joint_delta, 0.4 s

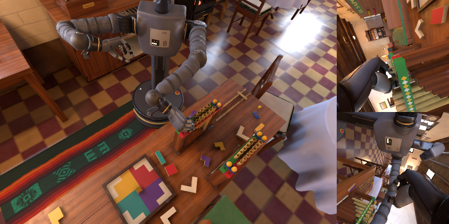R joints 99 60 -76 102 -18 76 46, 418 -122 1121, 31 84 -44, -93 35 2, 14, tips 15 27 124, 15 67 125, 6 43 74, -10 40 66, -21 39 60. L joints 100 1 -111 46 44 -101 31, 692 210 1002, -20 87 -45, -97 -24 -4, 3, tips 15 -34 124, 16 -60 125, 7 -44 66, -10 -42 59, -22 -40 54. Torso joints 571. Base. Camera 1093 72 1730, -53 3 -84, -7 99 8

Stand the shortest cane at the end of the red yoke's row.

R500500500500500500500501t500500500i500500500m500500500r500500500l500499499 L499501500502499500502502t500501500i500499500m500500499r500500500l500500500 B500500500
